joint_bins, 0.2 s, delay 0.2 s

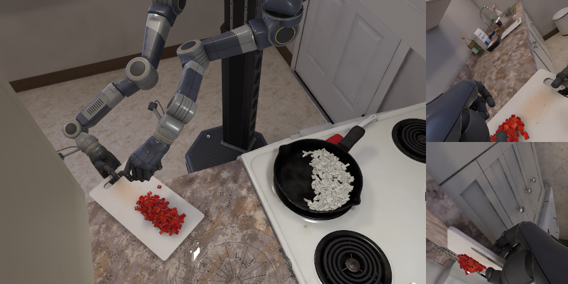R joints -3 64 88 26 -10 -90 66, 669 -95 913, 26 93 26, 7 25 -97, 22, tips 15 28 125, 21 65 126, 4 65 125, -12 66 122, -28 68 109. L joints -52 74 75 76 -36 -59 -52, 667 33 1012, 28 -1 -96, -88 39 -27, 27, tips 16 -17 108, 16 -74 108, 6 -43 74, -10 -41 66, -21 -39 59. Torso joints 589. Camera 1016 470 1829, -53 -30 -79, -46 89 -3

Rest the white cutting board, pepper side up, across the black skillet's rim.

128 129 128 129 128 128 129 32 128 132 128 128 123 128 128 124 128 128 124 128 128 124 128 131 123 135 154 147 121 115 49 128 130 128 128 128 128 128 128 128 128 128 128 128 128 128 127
